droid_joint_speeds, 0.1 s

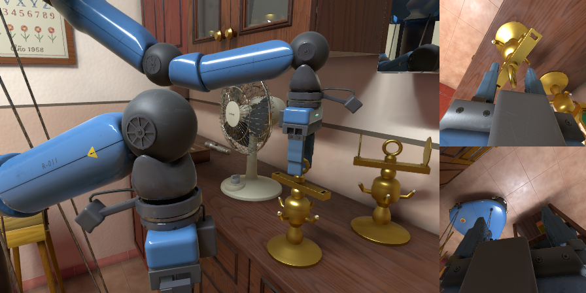R joints 24 -5 119 -2 -108 -26, 383 -355 114, 8 -7 -99, 3 -100 7, 94. L joints -29 51 49 0 -100 168, 626 -90 203, 1 0 -100, 66 75 0, 46. Torso joints 802. Base. Camera 392 -633 389, 12 96 -25, 99 -12 0

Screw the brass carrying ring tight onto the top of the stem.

[0.00, 0.00, 0.00, 0.00, 0.00, 0.00, 0.00, 0.00, 0.00, 0.00, 0.00, 0.00, 0.00, 0.93, 0.000, 0.000, 0.000, 0.00]
